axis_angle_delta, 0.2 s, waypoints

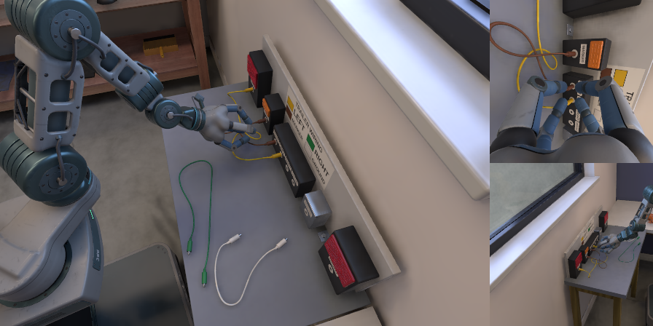R 637 177 902, 81 -7 -58, 35 -74 58, 27, tips 0 -24 157, 23 0 156, 0 22 157, -24 0 157. Base. Camera 410 -312 1556, 23 49 -84, 91 -41 0

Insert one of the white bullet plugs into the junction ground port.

position: -2.7 -3.7 -0.2; rotation: -0.11 0.41 0.90 1.7; gripper: 2.9; thumb: 0.0 0.0 0.0; index: 0.2 0.0 0.1; middle: 0.0 0.1 0.1; ring: 0.0 0.0 0.0
base: 0.0 0.0 0.0
